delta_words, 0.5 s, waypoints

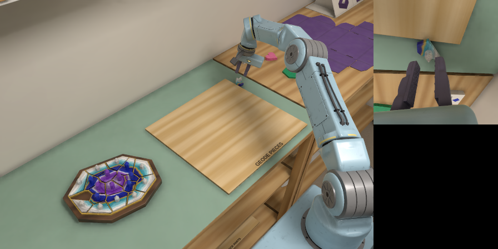R 207 812 1191, -19 98 1, -91 -19 36, 24. Base. Camera 884, 0 68 73, 100 0 0

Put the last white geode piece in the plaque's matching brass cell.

R right 11 down 8 away 15 ccw 1 B500500500
